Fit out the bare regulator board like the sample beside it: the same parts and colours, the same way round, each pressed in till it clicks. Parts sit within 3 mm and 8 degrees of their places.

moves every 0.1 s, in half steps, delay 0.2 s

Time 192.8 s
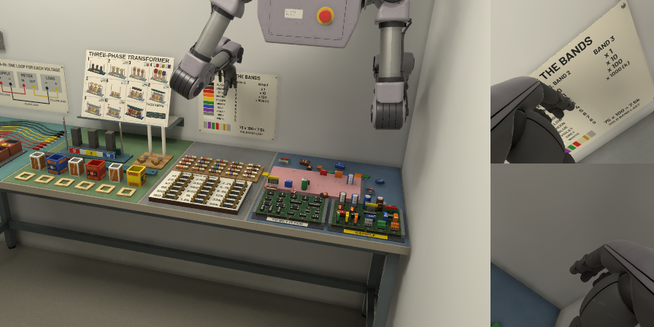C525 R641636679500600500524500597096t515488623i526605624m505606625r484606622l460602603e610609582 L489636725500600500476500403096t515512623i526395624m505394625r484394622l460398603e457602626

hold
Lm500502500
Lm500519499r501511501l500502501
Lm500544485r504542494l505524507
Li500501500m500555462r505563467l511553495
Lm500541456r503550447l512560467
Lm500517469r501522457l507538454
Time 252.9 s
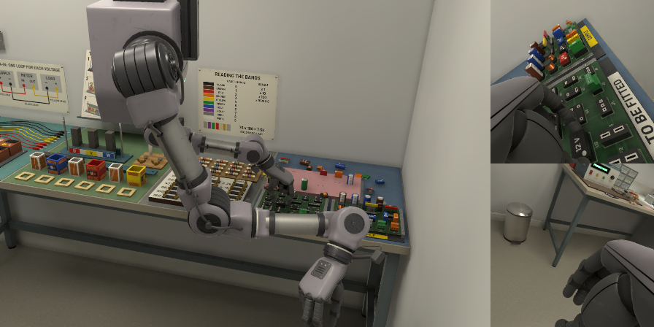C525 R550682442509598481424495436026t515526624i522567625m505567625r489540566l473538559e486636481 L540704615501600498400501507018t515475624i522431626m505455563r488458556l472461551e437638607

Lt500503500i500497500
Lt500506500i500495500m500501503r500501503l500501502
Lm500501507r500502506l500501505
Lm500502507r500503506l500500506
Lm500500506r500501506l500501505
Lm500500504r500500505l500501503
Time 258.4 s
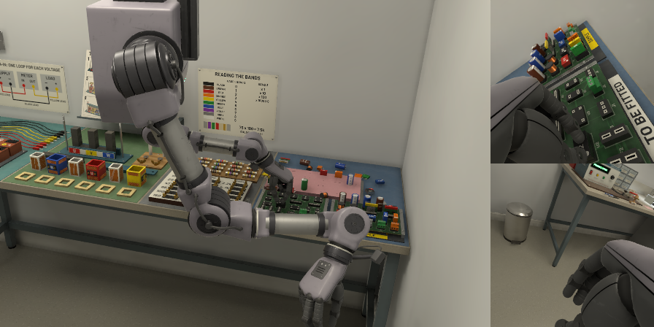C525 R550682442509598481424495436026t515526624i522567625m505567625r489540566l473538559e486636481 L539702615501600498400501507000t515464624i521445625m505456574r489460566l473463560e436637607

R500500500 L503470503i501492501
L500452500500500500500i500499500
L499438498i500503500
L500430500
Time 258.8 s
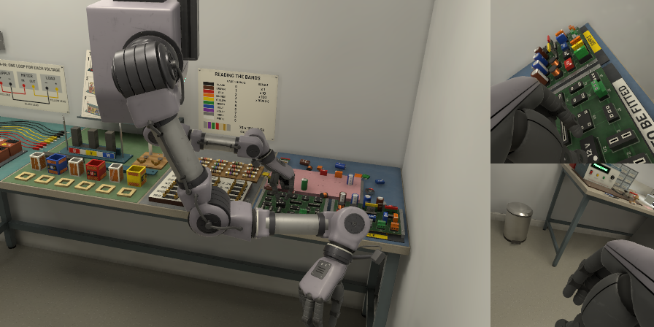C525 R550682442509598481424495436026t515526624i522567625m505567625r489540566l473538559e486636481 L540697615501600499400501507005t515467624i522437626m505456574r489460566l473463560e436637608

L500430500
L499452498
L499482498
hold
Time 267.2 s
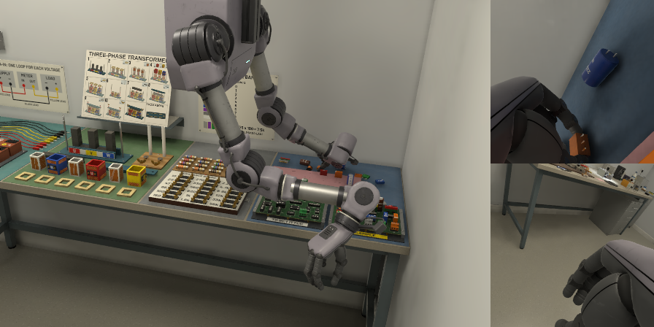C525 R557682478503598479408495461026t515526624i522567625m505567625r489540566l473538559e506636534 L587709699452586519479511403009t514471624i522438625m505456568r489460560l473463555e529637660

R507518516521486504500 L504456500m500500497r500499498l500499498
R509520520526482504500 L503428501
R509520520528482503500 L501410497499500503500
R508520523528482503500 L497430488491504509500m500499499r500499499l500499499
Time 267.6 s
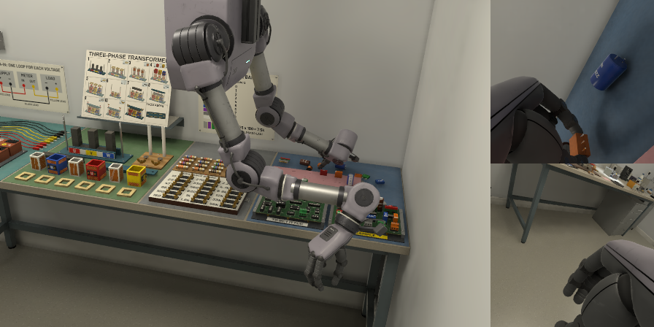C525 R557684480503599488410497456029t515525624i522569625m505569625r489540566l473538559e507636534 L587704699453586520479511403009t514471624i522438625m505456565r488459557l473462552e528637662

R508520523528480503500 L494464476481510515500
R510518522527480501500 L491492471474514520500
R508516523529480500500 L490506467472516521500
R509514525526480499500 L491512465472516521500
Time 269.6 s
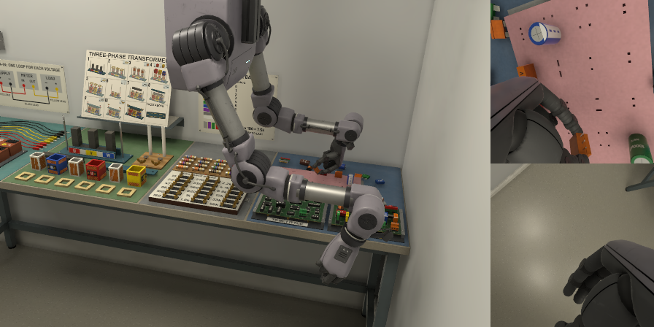C525 R566695511482568571466564431030t515524624i522569625m505569625r489540566l473538559e510635530 L578695663416554497451420465010t515471624i522438625m505455563r488458556l472460551e526638662

R507496525524480489500 L495498460469522505500
R508496527524478489500 L495496460469522503500
R507496525524478489500 L495496460469522503500
R507494525523480488500 L494496463468522501500
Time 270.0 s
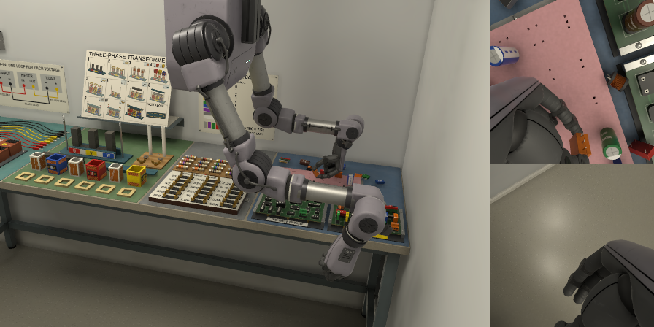C525 R567694516475558578481576438030t515524624i522569625m505569625r489540566l473538559e511634530 L576694656413550499450414489010t515471624i522438625m505455563r488458556l472460551e526638660

R506494524522480486500 L496496462468522501500
R506492524522480486500 L496494462468522501500
R505492522522480486500 L498494461469520499500
R507490521522480486500 L498494461470520496500
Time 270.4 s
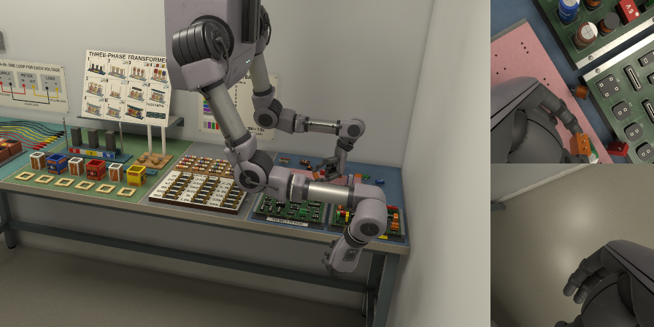C525 R569693523466545582500588452030t515524624i522569625m505569625r489540566l473538559e511634529 L575693647412548503453414522010t515471624i522438625m505455563r488458556l472460551e527638659

R505490522521480484500 L496494462470520496500
R507490521521482484500 L497492464468520497500
R507492521519482485500 L498492466470520496500
R505494511513490490500 L499496478481512497500
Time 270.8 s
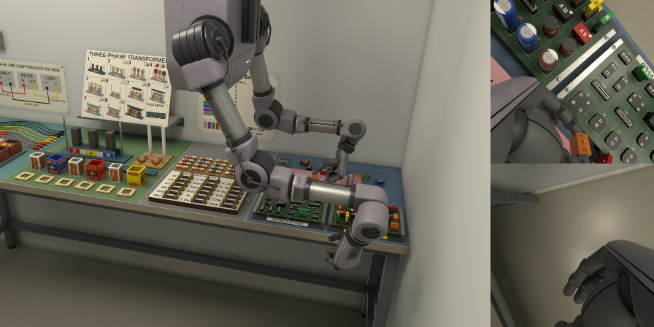C525 R570690527458536583516593467030t515524624i522569625m505569625r489540566l473538559e512633528 L574692638414551506458423548010t515471624i522438625m505455563r488458556l472460551e527639657

R500498504
R498500501500500500500
hold
R501498502502498499500 L501500497497500499500
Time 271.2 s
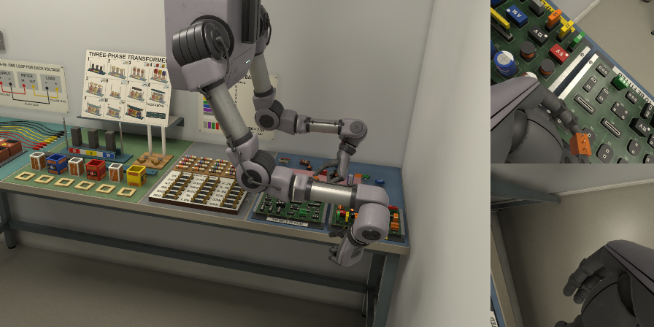C525 R570689530454532583525594478030t515524624i522569625m505569625r489540566l473538559e513633528 L574691633415553506462432562010t515471624i522438625m505455563r488458556l472460551e527639656

R501496508507492492500 L499496483486508498500t502487496
R505492515516486486500 L498492470476516495500
R506488519520482482500 L499492463471520493500
R506486519521482479500 L500492461468520492500
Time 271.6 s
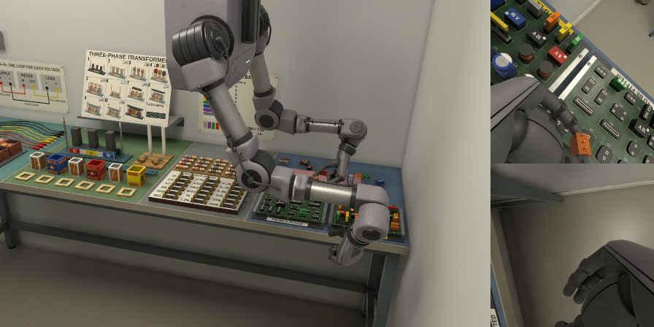C525 R570688531452531582528594481030t515524624i522569625m505569625r489540566l473538559e513633528 L574691632416554506463435566010t515471624i522438625m505455563r488458556l472460551e527639656

R506486517521484479500 L499490463467520491500
R506486517520484480500 L500490465467518491500
R506486519520482480500 L501490462467518491500
R506486519520484480500 L501490462467516491500
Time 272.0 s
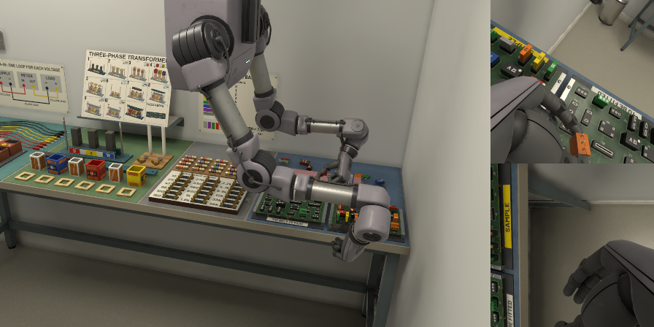C525 R571685535445526580543590500030t515524624i522569625m505569625r489540566l473538559e513633527 L573689624420560505471454584010t514471624i522438625m505455563r488458556l472460551e528639654

R506484517521484478500 L501488462466516489500
R505484515521484478500 L499488463468516488500
R507484515521486478500 L499488463467516486500
R507484515518486477500 L501488462467516486500
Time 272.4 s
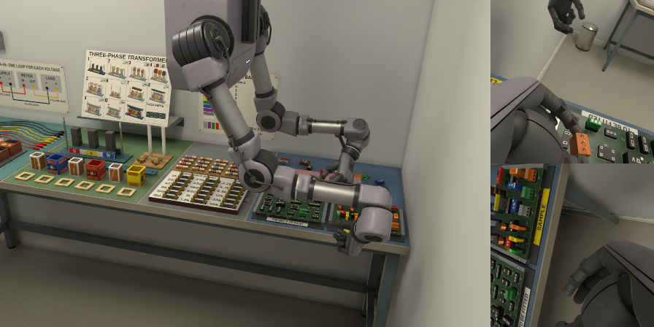C525 R572682539439524576555581519030t515524624i522569625m505569625r489540566l473538559e514632526 L574687616425566500481478596010t514471624i522438625m505455563r488458556l472460551e529639652

R505484515518486477500 L502488464467514486500
R505484515520488476500 L502486464466514487500
R504484514520488476500 L502486464467512486500
R506484513520488476500 L502486464467512484500
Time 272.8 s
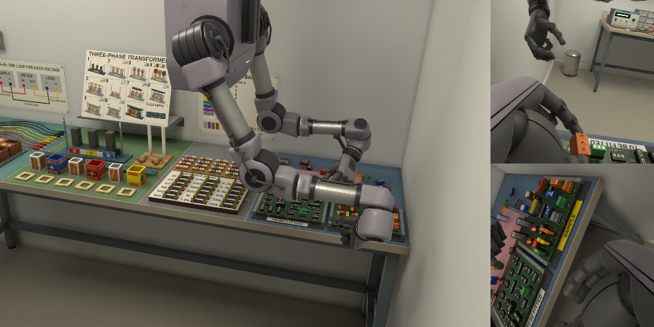C525 R574679542435524572565567536030t515524624i522569625m505569625r489540566l473538559e515632526 L574685607432573492492504600010t514471624i522438625m505455563r488458556l472460551e529639650

R506482513519488474500 L502484464467512484500
R508482512517490475500 L502482464467510484500
R506482513517490475500 L502482464467510484500
R506482513519490474500 L502484466466510482500
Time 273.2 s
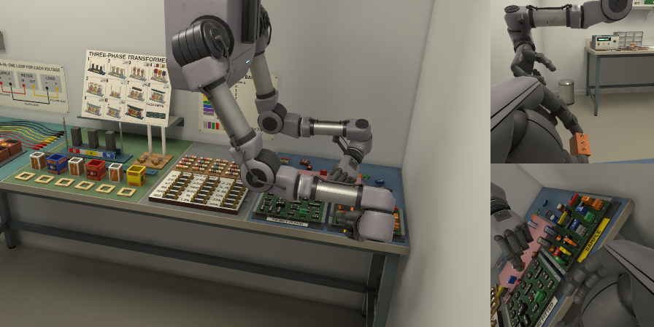C525 R575675545434527570572547551030t515524624i522569625m505569625r489540566l473538559e516631525 L574681599439576479503528596010t514471624i522438625m505455563r488458556l472460551e530639648

R507482510519492474500 L502482466468508482500
R507480510518492472500 L502480466466508482500
R507482510516492473500 L502480466467506484500
R508482512516492473500 L503478468468506482500
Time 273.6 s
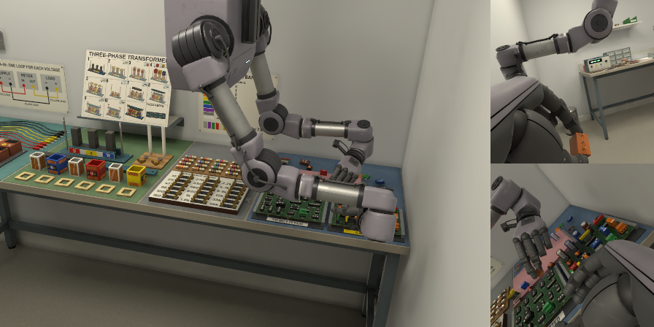C525 R576671548434531569575525561030t515524624i522569625m505569625r489540566l473538559e516631524 L575678591447577464515550585010t514471624i522438625m505455563r488458556l472460551e531639646

R507480510518494472500 L503476468468506482500
R506480508518494472500 L503476468466504482500
R506480508516496473500 L504478470466504482500
R509480509516496473500 L504476470467504480500
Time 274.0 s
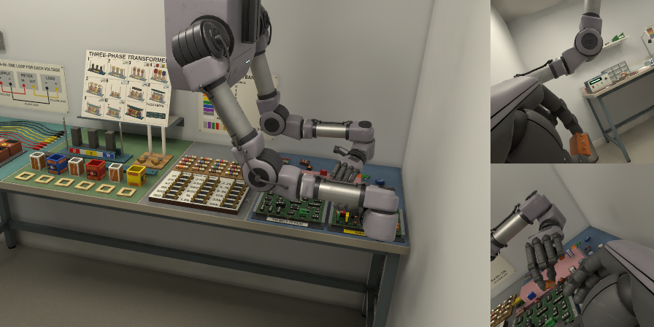C525 R578667550437536569574501567030t515524624i522569625m505569625r489540566l473538559e517630524 L576673583454572448527567569010t514471624i522438625m505455563r488458556l472460551e532639643

R509480509516496473500 L505474472468502482500
R508478507518496472500 L505472472466500482500
R508478507518498472500 L504472474466500482500
R508478507518498472500 L503472472466500482500
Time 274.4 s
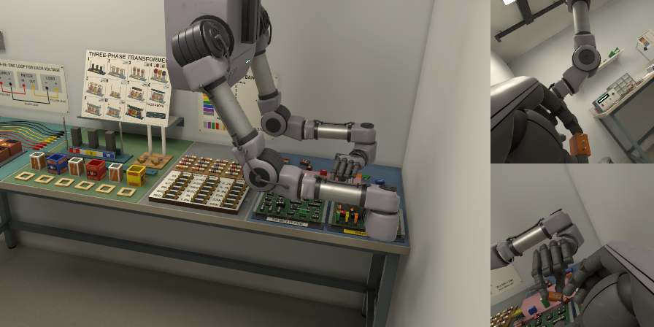C525 R580663552443540572569477568030t515524624i522569625m505569625r489540566l473538559e518630523 L577667576462563432538578550010t514471624i522438625m505455563r488458556l472460551e533638641

R508478507518500472500 L504470474468498482500
R510476507516500471500 L505468476468498482500
R508478507516500471500 L504468479466498482500
R509478505516500473500 L504470480468496482500
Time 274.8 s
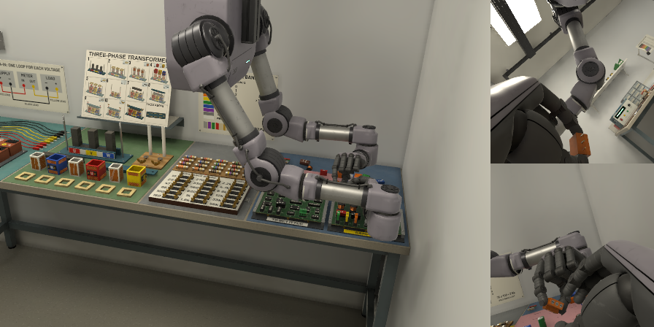C525 R582658554451542576561454565030t515524624i522569625m505569625r489540566l473538559e518629522 L578660569470548418549582530010t514471624i522438625m505455563r488458556l472460551e534638639

R505486502511502484500 L503482488480498489500
hold
hold
hold
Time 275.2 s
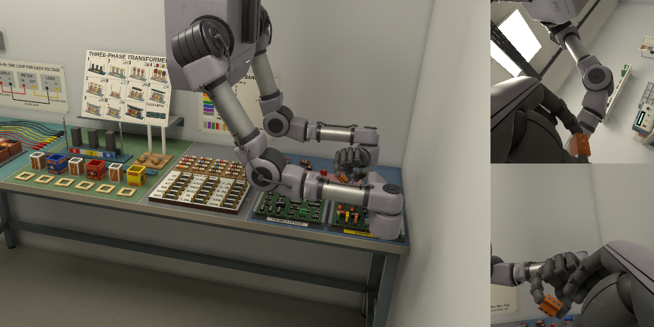C525 R584654555459542581551438559030t515524624i522569625m505569625r489540566l473538559e519629522 L579654565476533408558580514010t514471624i522438625m505455563r488458556l472460551e535638637

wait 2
R498500501
hold
R498500501
hold
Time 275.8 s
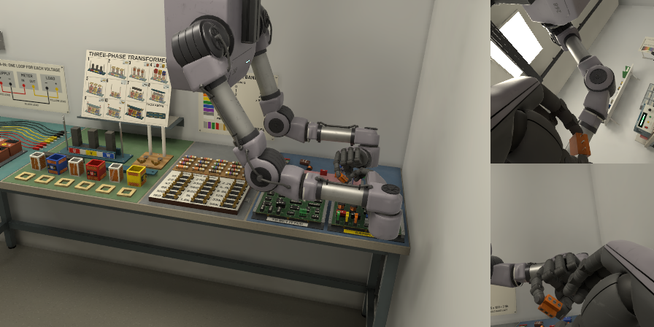C525 R583654555459542581552438559030t515524624i522569625m505569625r489540566l473538559e518629522 L579654565476532408558581513010t514471624i522438625m505455563r488458556l472460551e535637637

hold
R487500519503500501500
R473500538
R474504540503500501500
R484506529
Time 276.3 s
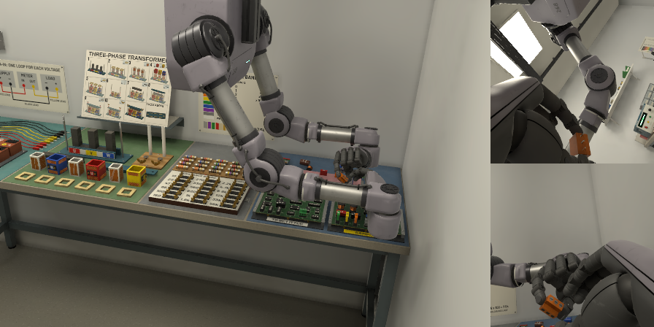C525 R582654556459542581552437558030t515524624i522569625m505569625r489540566l473538559e517630523 L579654565476532408558581513010t514471624i522438625m505455563r488458556l472460551e535637637

R493502514
hold
hold
Rt500501500i500499500m500498500
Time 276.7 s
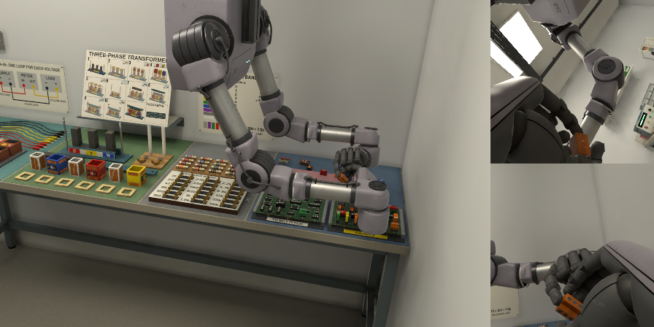C525 R578655563459541582552437558030t515524624i522569625m505569625r489540566l473538559e512633528 L579654565476532408558581513010t514471624i522438625m505455563r488458556l472460551e535637637

Rt500504500i500496500m500495500
hold
Rt500504500i500496500m500495500
Rt500503500i500496500m500495500
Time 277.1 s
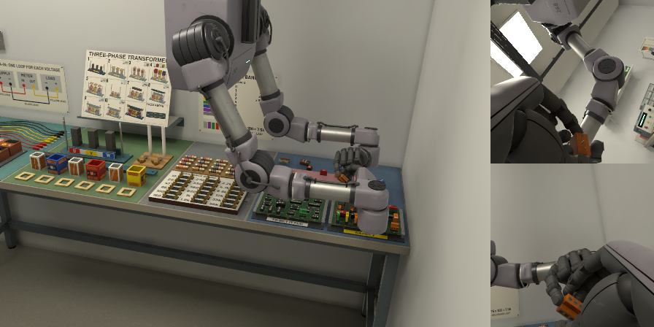C525 R578655563459541582552437558025t515527624i522567625m505566625r489540566l473538559e512634528 L579654565476532408558581513010t514471624i522438625m505455563r488458556l472460551e535637637

Rt500503500i500496500m500495500
Rt500503500i500496500m500494499
Rt500503500i500496500m500499499
Rt500503500i500495500
Rt500499500i500499500m500499499
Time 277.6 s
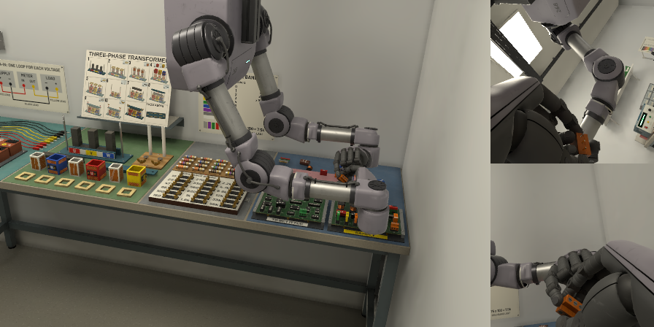C525 R578654563459541582552437558016t515531624i522562625m505561626r489540566l473538559e512633528 L579654565476532408558581513010t515471624i522438625m505455563r488458556l472460551e535637637

Rt501514495i499492497m500490496r500500499l500500499
Rt504530487i499484493m500483492r500500497l500500497
Rt506540479i498478490m500478489
Rr500500497
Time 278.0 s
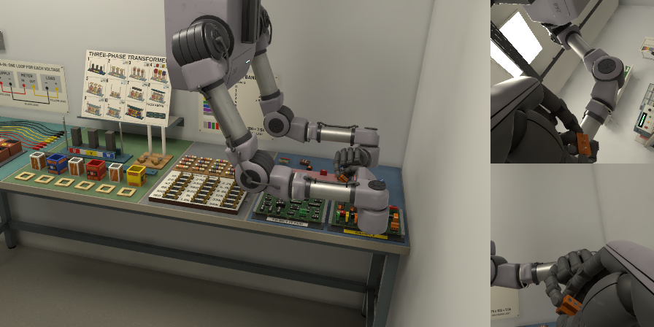C525 R578654563459541582552437558013t515533624i522560626m505561625r489540565l473538559e512633528 L579654565476532408558581513010t515471624i522438625m505455563r488458556l472460551e535637637

Ri498478490r500500497l500500498
Rl500500498
Rr500500497l500500498
Rl500501498 Lt502490498i499509497
